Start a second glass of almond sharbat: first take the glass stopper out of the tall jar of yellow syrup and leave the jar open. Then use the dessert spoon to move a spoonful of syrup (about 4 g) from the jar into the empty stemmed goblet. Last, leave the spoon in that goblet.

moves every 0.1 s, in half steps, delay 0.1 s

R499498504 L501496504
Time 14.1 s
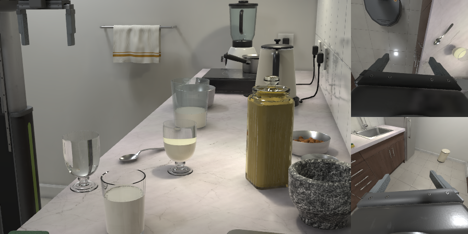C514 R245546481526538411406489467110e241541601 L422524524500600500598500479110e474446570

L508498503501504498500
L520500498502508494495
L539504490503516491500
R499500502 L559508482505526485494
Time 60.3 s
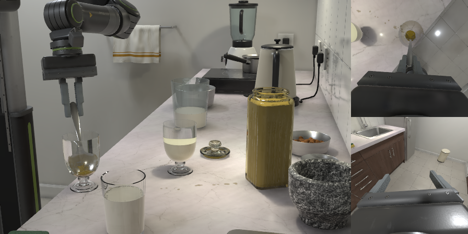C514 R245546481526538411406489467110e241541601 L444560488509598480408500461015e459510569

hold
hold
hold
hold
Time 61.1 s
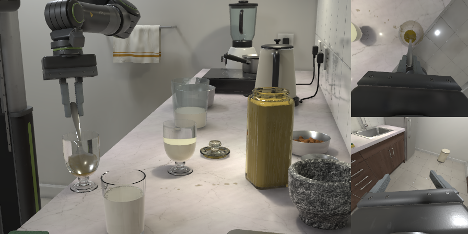C514 R245546481526538411406489467110e241541601 L444560488508598481408500461019e460510569

hold
L499498504
L499490504
L497474508
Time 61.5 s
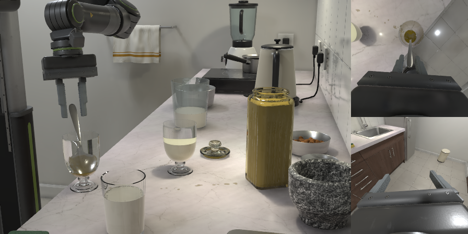C514 R245546481526538411406489467110e241541601 L444560488508598481408500461030e460510569

L495458509
L497446509
L496436511500500500503
L496426511
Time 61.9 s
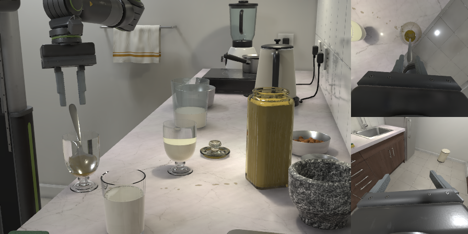C514 R245546481526538411406489467110e241541601 L443552489508598480408500461030e463504569

L495418509500500500508
L495410509
L497416509500500500510
L497436508
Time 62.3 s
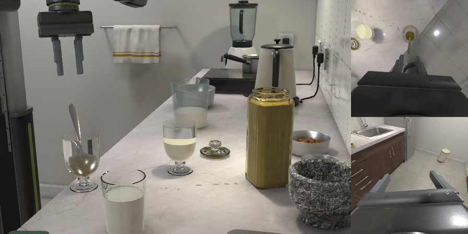C514 R245546481526538411406489467110e241541601 L443535490508598480408500461030e470487567

L498462506
L499482504
L499494504
hold
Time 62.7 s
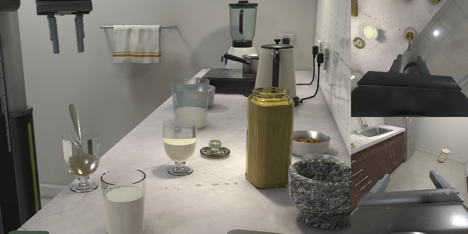C514 R245546481526538411406489467110e241541601 L442525491508598480408500461040e473476566

hold
hold
hold
hold
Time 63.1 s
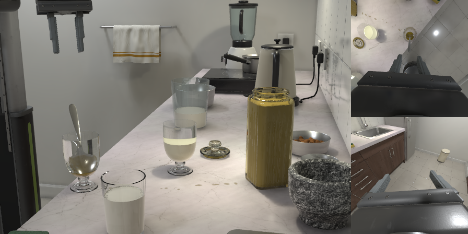C514 R245546481526538411406489467110e241541601 L442525491508598480408500461040e473476566

hold
L499498504
hold
hold
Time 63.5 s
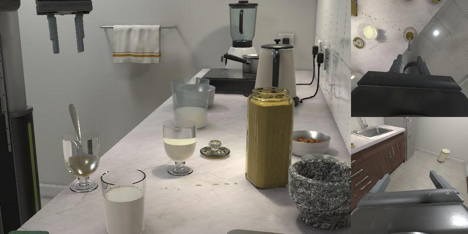C514 R245546481526538411406489467110e241541601 L442526491508598480408500461040e473476566

hold
hold
hold
hold
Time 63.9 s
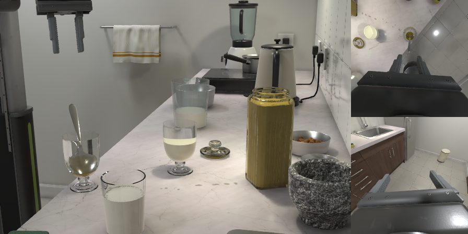C514 R245546481526538411406489467110e241541601 L442525491508598480408500461040e473477566

hold
hold
hold
hold
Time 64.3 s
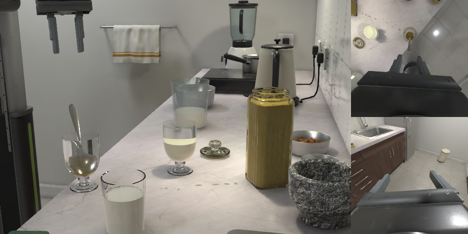C514 R245546481526538411406489467110e241541601 L442525491508598480408500461040e473477566

hold
hold
hold
hold
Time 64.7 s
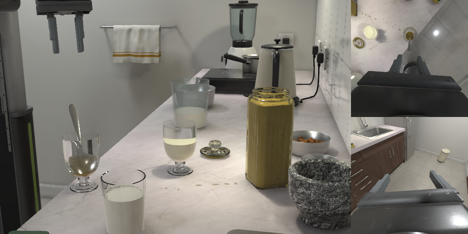C514 R245546481526538411406489467110e241541601 L442525491508598480408500461040e473477566

hold
hold
hold
hold
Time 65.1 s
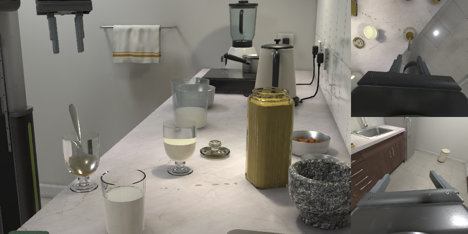C514 R245546481526538411406489467110e241541601 L442525491508598480408500461040e473477566

done
